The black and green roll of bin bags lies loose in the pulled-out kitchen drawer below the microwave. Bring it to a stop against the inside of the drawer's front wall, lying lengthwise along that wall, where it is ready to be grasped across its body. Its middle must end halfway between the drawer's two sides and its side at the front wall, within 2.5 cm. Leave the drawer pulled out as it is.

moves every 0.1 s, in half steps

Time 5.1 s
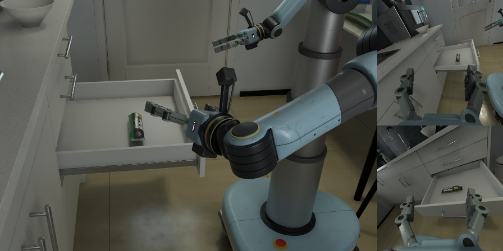C530 R532624612413522457466536587104e624544637 L498591423451518585584534542104e588554416

hold
R483494493506492500500
R457484485513478502500
R436478480517470504500
R432478478518466502500
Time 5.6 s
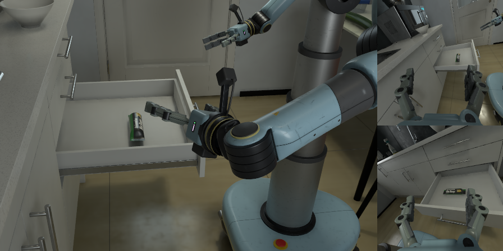C530 R523621609420525445452528583104e619544642 L498591423451518585584534542104e588554416

R433478477520466504500
R435478478520466504500
R435480478521468502500
R435482478520468501500
R436482477518466502500
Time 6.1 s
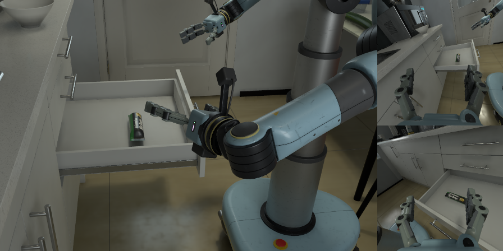C530 R505616603438534429428513568104e603545649 L498591423451518585584534542104e588554416

R435482478520466504500
R435484478520468504500
R434486481520468504493
R436486483521468502500
R434486481521468502488
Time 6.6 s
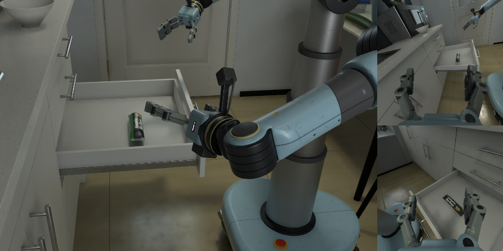C530 R488612597460546420411500545094e585551647 L498591423451518585584534542104e588554416

R434488481521468502500
R434488481521466502496
R434488481521466502500
R434490481520468504495
R434490481520468504500
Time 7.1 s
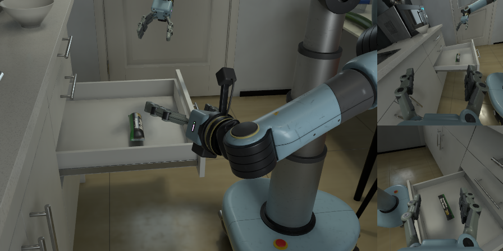C530 R471610592483559421402492516083e561558636 L498591423451518585584534542104e588554416

R434490481520468504495
R433492482521468502500
R433494482521468502500
R450492486515476502500
R476494492507488502500
